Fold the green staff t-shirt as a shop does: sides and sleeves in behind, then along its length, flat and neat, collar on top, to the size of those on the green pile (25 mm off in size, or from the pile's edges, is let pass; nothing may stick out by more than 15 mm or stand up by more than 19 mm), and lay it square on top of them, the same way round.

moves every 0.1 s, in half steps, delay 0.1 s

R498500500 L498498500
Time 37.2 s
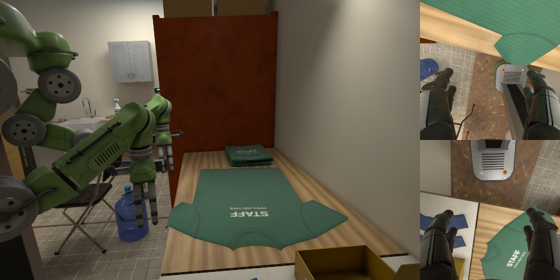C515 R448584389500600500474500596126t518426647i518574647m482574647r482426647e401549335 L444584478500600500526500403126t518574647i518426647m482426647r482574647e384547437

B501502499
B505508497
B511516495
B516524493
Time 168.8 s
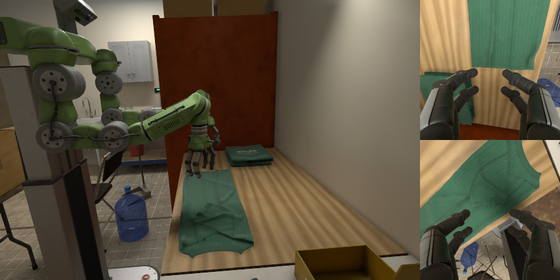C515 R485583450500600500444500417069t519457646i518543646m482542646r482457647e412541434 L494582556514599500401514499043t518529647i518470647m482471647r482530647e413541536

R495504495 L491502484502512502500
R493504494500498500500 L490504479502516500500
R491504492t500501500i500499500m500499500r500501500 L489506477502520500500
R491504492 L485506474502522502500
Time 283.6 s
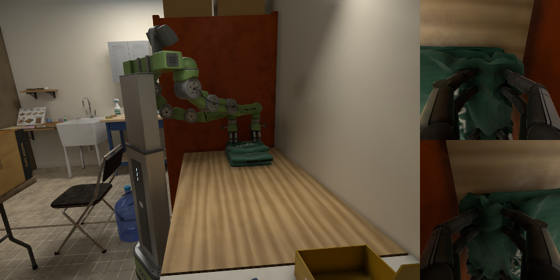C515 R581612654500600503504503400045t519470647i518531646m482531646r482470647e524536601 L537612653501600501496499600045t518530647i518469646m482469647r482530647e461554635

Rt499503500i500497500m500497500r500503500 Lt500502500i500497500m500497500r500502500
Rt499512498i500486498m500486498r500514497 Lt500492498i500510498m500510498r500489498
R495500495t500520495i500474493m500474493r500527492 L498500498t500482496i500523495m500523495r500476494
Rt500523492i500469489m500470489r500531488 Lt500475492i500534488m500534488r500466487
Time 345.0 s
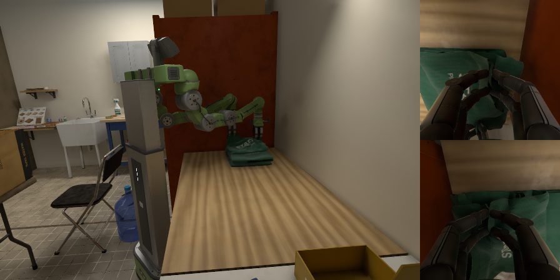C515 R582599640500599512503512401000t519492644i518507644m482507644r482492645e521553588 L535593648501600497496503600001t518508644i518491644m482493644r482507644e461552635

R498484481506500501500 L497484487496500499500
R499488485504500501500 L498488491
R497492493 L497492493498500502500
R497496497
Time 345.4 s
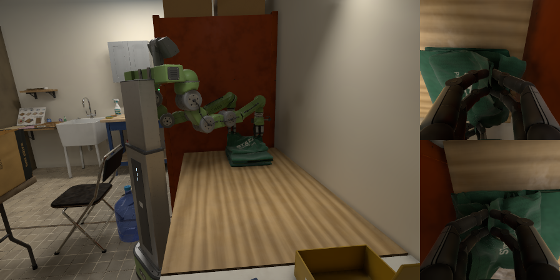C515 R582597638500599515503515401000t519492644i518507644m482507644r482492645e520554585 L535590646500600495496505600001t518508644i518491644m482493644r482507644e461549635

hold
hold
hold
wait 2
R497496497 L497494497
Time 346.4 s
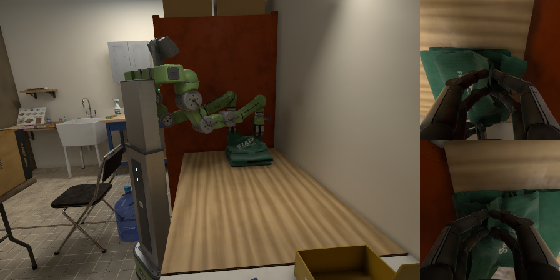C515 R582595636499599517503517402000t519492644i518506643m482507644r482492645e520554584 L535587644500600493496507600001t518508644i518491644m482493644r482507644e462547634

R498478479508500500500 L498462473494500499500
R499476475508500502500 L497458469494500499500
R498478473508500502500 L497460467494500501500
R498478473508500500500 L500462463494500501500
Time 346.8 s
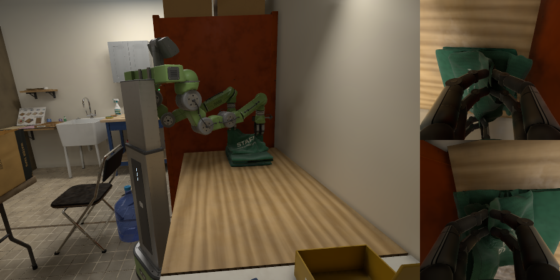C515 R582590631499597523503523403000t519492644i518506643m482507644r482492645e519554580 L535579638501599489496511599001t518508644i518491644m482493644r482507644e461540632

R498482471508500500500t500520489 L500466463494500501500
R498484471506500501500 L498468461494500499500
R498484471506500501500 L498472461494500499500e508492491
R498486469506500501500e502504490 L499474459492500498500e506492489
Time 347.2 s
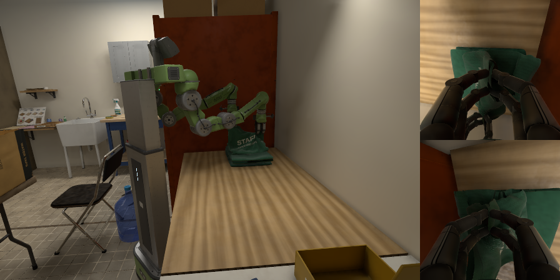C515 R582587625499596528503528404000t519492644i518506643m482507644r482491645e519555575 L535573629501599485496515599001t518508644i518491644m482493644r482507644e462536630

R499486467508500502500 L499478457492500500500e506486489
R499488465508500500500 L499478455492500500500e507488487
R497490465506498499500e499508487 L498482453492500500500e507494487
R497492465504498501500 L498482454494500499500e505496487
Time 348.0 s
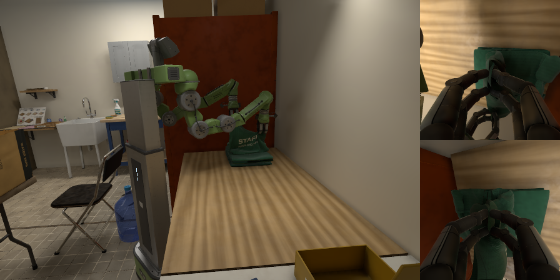C515 R583584612499593536503536407000t519492645i518506643m482507644r482491645e517558566 L536567611502597476496524597001t518508644i518491645m482493644r482507644e462533624

R498496491 L497496487
R497498495
hold
Re497492497
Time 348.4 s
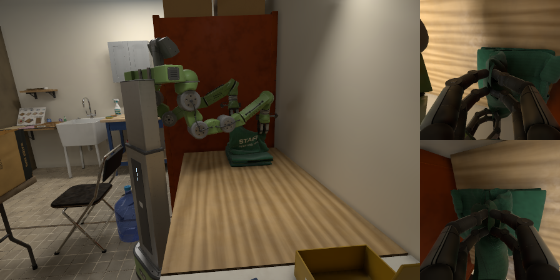C515 R583584611498593537503537407000t519492645i518506643m482507644r482491645e517558565 L536566610502597476496524597001t518508644i518491645m482493644r482507644e463533624

hold
L496498499
hold
Li500530482
R496496501
R496488501e500488500 L496490501
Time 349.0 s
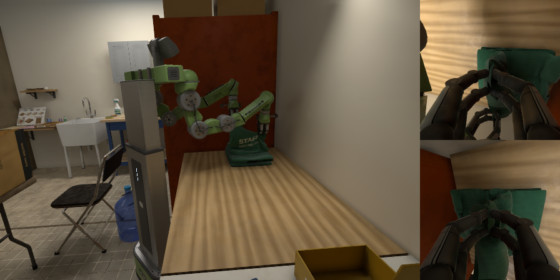C515 R583584611498593537503537407000t519492645i518506643m482507644r482491645e517557565 L536566610502597476496524597001t518508644i518491645m482493644r482507644e463533624

R496476499e500476500 L496476501
R496462499e502464500 L496462499e506464501
R496454499e502454500 L496454499e506454501
R498442500e502444500 L496444499e506444501
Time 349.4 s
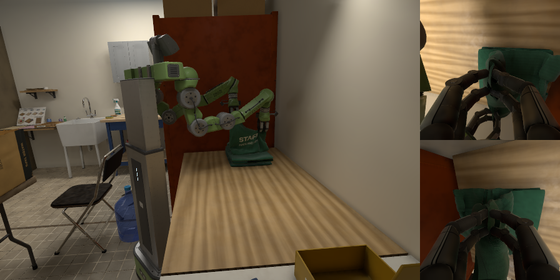C515 R583578611498593537503537407000t519492645i518506643m482507644r482491645e517550565 L536561610502597476496524597001t518508644i518491645m482493644r482507644e463526624

R498434500e504440501 L496434501e505436503
R496438499e504444501 L496438501e506440501
R496446501e502450500 L496446501e506446501
R496452501i500473484e502454500 L496454501e506454501
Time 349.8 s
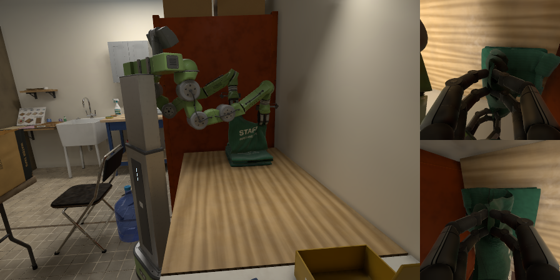C515 R583566611498593537503537407000t519492645i518506643m482507644r482491645e517538565 L536548610502597476496524597001t518508644i518491645m482493644r482507644e463514624

R498454500e502456500 L496454499e506456501
R496454499e502456500 L496456499e506456501
R496454499e502456500 L496454499e506456501
R496456499e502458500 L496456501e506458501
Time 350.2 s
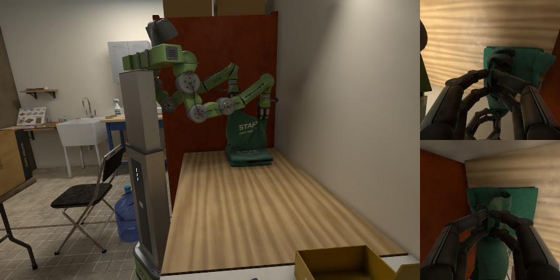C515 R583555611498593537503537407000t519491645i518506643m482507644r482491645e517529565 L536538610502597476496524597001t518508644i518491645m482493644r482507644e463504624

R496458499e502460500 L496458501e505460503
R496458501e502462500 L496460501e506460501
R496464501e502466500 L496466501e506464501
R498476500e500472498 L496476499e503474503
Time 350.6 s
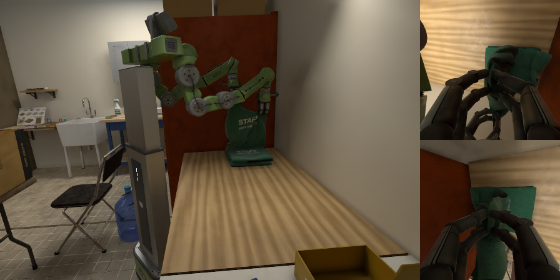C515 R583548611498593537503537407000t519491645i518506643m482507644r482491645e517521565 L536530610502597476496524597001t518508644i518491645m482493644r482507644e463496624

Le503488503
R496496499
hold
hold
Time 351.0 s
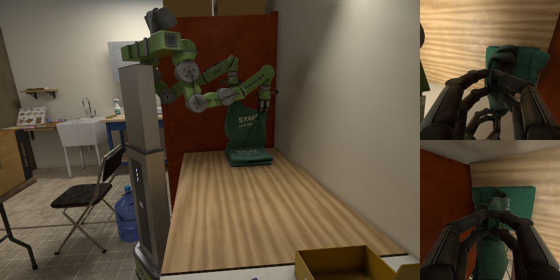C515 R583547611498593537503537407000t519491645i518506643m482507644r482491645e516519565 L536529610502597476496524597001t518508644i518491645m482493644r482507644e462495624

hold
hold
hold
hold
L496498501
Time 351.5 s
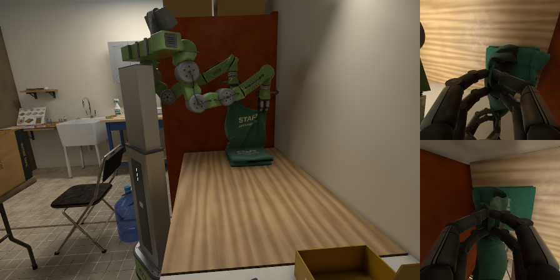C515 R583547611498593537503537407000t519491645i518506643m482507644r482491645e516519565 L536529610502597476496524597001t518508644i518491645m482493644r482507644e462495624

hold
hold
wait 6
R496496499 L497498497
R497496495502500498500 L495498493498500502500
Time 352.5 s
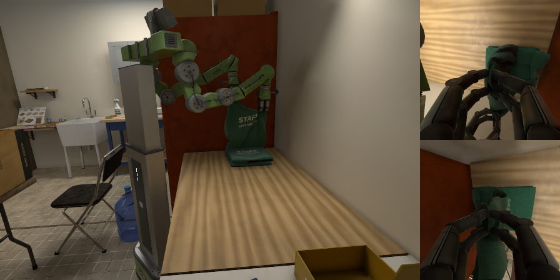C515 R583547611498593537503537407000t519491645i518506643m482507644r482491645e516519565 L536529610502597476496524597001t518508644i518491645m482493644r482507644e462495624

R496496489 L496498489
R497498485502500500500 L496498483496500499500
R498496479504500501500 L497496477m500528483
R497498475504500501500 L496496471496502499500
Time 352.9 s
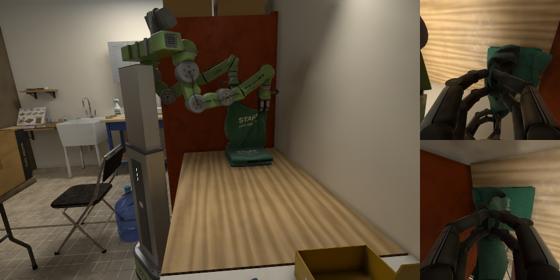C515 R583546609499592538503538408000t519491645i518506643m482507644r482491645e516520563 L536529607501596474496526596001t518508644i518491645m482493644r482507644e463495623

R496496471506500501500 L497496465494502501500
R497496467506500499500 L496498460492500500500
R497496465506500499500 L499496459492500498500
R498498463506500501500 L497496458492500498500
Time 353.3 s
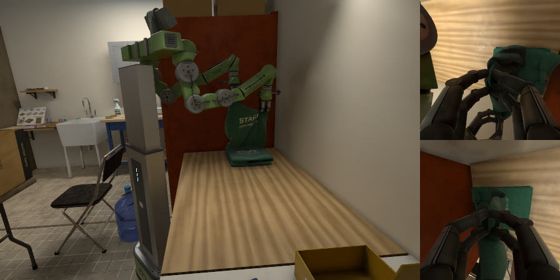C515 R583546603499591542503542409000t519491645i518506643m482507644r482491645e515521559 L537529599501595470496530595001t518508644i518491645m482493644r482507644e463495620

R498496463506500501500 L497498458494500501500
R498496463506500499500 L499498459494500501500
R497496465506500499500 L499498459492500500500
R497498465506500501500 L498498461492500498500
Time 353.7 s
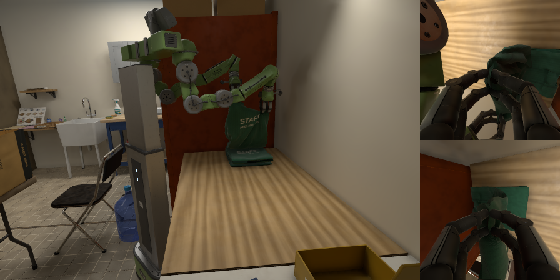C515 R583546595499589546503546411000t519491645i518506643m482507644r482491645e514521555 L537528590501594466496534594001t518508644i518491645m482493644r482507644e464496617

R499498465506500501500e502496490 L496498460492500498500e506514489
R500498463506500499500e502494490 L496496460490500498500e508514490
R498498463506500499500 L498498461490500500500
R497496465506500499500 L498498461490500500500
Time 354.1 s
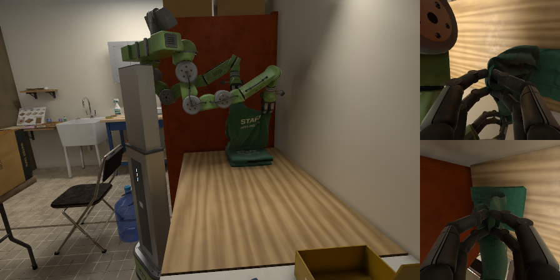C515 R584546587499586551503551414000t519491645i518506643m482507644r482491645e513521551 L537528581501591459496541591001t518508644i518491645m482493644r482507644e464498615

R497498465506500501500 L496500460490500500500
R497498465506500501500 L498500463490500498500
R497498465506500501500 L498500463490500498500
R499498467506500499500 L497500465490500500500
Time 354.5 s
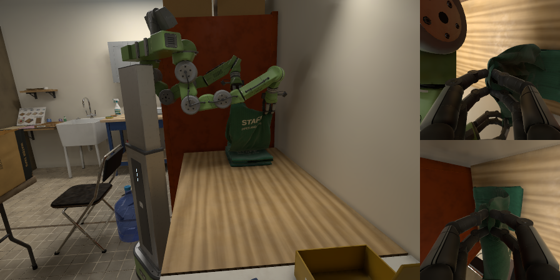C515 R584546580498584554503554416000t519491645i518506643m482507644r482491645e512521547 L538528573501589454497546589001t518508644i518491645m482493644r482507644e465500613

R498496471506500499500 L497500469490500500500
R498498473506500501500 L498498473492500498500
R496498479504500501500 L496500479494500499500
R497498485r500531481 L498498483494500499500
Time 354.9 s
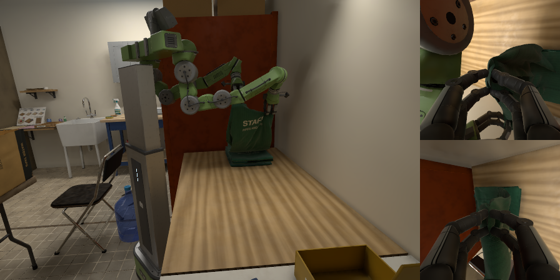C515 R584546574498582558503558418000t519491645i518506643m482507644r482491645e512520544 L538528566501586449497551586001t518508644i518491645m482493644r482507644e465501611

R498498489502500498500 L496498489
R497496493 L495498493
L495500497498500500500
R496498499
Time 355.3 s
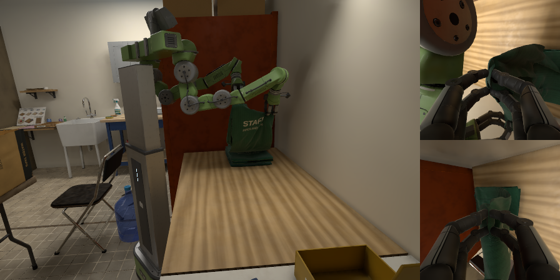C515 R584545572499581559503559419000t519491645i518506643m482507644r482491645e512520543 L538529564501585447497553585001t518508644i518490645m482493644r482507644e465502611

hold
hold
hold
hold
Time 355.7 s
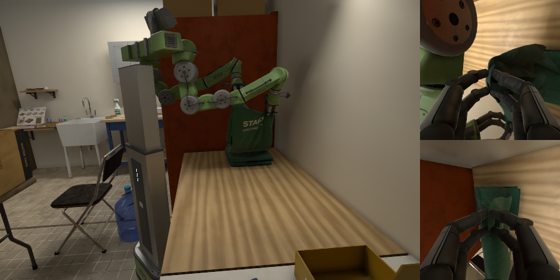C515 R584546572498581559503559419000t519491645i518506643m482507644r482491645e512521543 L538529564501585447497553584001t518508644i518490645m482493644r482507644e465502611

L496496501
hold
hold
L494498501
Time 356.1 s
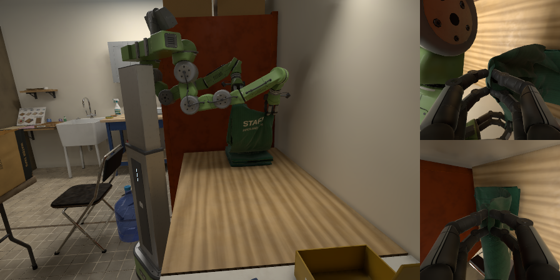C515 R584546572498581559503559419000t519491645i518506643m482507644r482491645e512521543 L538528564501585447497553584001t518508644i518490645m482493644r482507644e465502611

hold
hold
hold
hold
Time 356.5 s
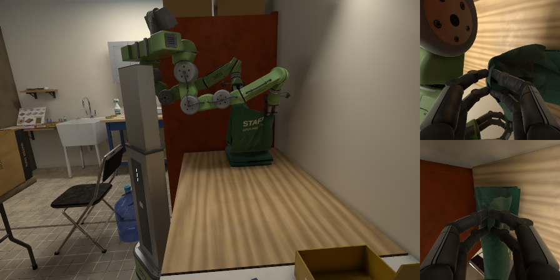C515 R584546572498581559503559419000t519491645i518506643m482507644r482491645e512521543 L537528564501585447497553584001t518508644i518490645m482493644r482507644e465502611

hold
R496504499 L496504501
R496516499e506524499 L496518501e504522499
R496534499e506540499 L496534499e506540499
R496548501e506552499 L496548499e504550499
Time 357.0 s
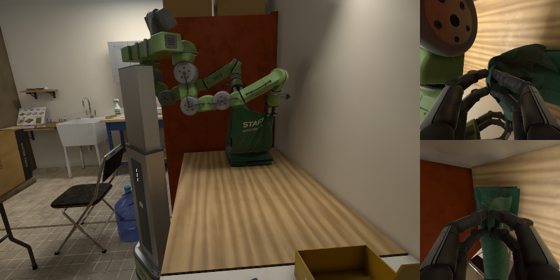C515 R584550572499581559503559419000t519491645i518506643m482507644r482491645e512525543 L537533564501585447497553585001t518508644i518490645m482493644r482507644e465507611

R498554502e504554499 L498554500e502552500
R496558501e502556498 L496560501e502556500
R496552501e502552498 L496554501e502552500
R496546499e504548499 L496548501e502548500
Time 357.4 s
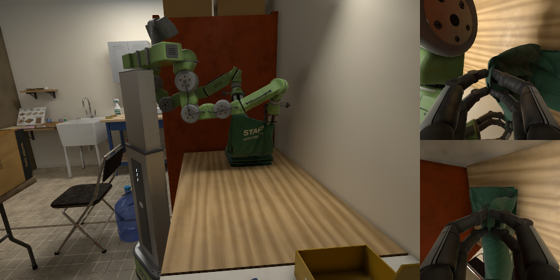C515 R584563572498581559503559419000t519491645i518506643m482507644r482491645e512537543 L538546564501585447497553584001t518508644i518490645m482493644r482507644e465518611

R496542499e504546499 L496544501e504546499
R496540499e504542499 L496538501e504542499
R496528499e506534499 L496528499e504532499
R498512500e506518499 Le504516499
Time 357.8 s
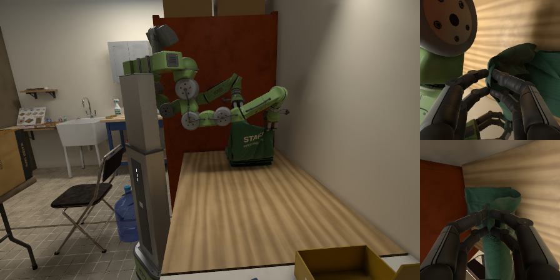C515 R584570572498581559503559419000t519491645i518506643m482507644r482491645e512545543 L538553564501585447497553584001t518508644i518490645m482493644r482507644e465527611

hold
R496498501 L496498501
hold
hold
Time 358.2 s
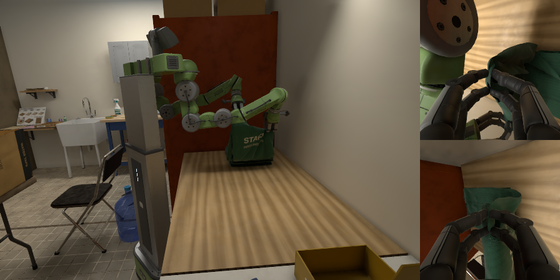C515 R584571572498581559503559419000t519491645i518506643m482507644r482491645e513546543 L537553564502585447497553584001t518508644i518490645m482493644r482507644e465527611

hold
hold
R496498501 L496498501 B500499500
R495498505 L495498505 B499499500
R496498507 L496498507 B498498500
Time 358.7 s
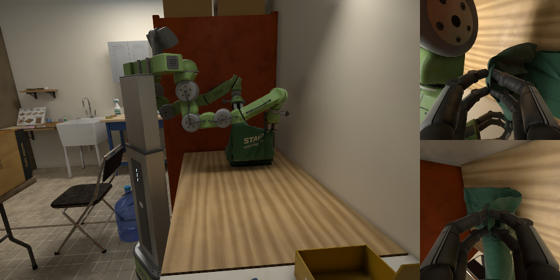C515 R584571572498581559503559419000t519491645i518506643m482507644r482491645e512546543 L538553564502585447497553584001t518508644i518490645m482493644r482507644e465527611

R496498507 L496500507 B497497500
R496496507 L494498507 B497496500
R496498509 L496500509 B497496500
R496498511 L495498513 B496495500
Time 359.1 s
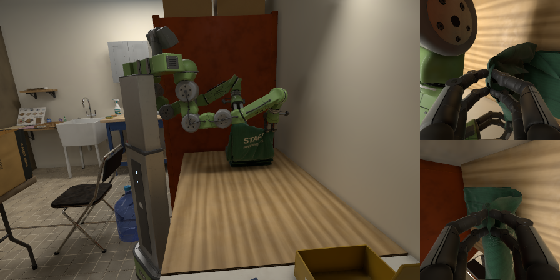C515 R584571572498581559503559419000t519491645i518506643m482507644r482491645e513547542 L537553564502585447497553584001t518508644i518490645m482493644r482507644e465527610

R497498516 L497498516 B496495500
R497498516 L495498515 B495494500
R496496518 L494498517 B495493500
R494496517 L496498520 B494492500
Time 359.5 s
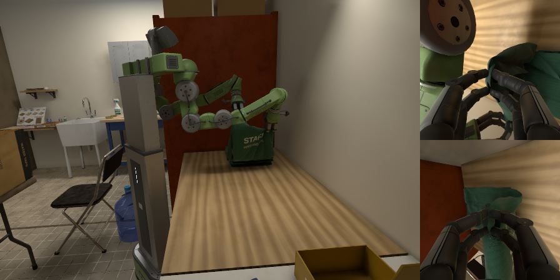C515 R584571572498581559503559419000t519491645i518506643m482507644r482491645e513547540 L537553565502584446497554584001t518508644i518490645m482493644r482507644e464528608

R496498520 L496498520 B494492500
R495500522 L495500522 B493492500
R495498523 L495500523 B493491500
R495496525 L494498527 B492490500
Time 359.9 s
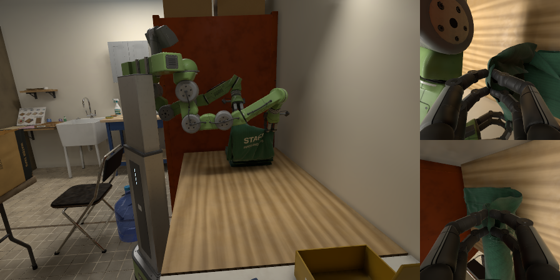C515 R584571572498581559503559419000t519491645i518506643m482507644r482491645e513549537 L538554565502584446497554584001t518508644i518490645m482493644r482507644e464527606

R495498525 L494498527 B492490500
R496498526 L495498525 B491490500
R496498528 L494498527 B491489500
R496496530 L495498532 B491488500
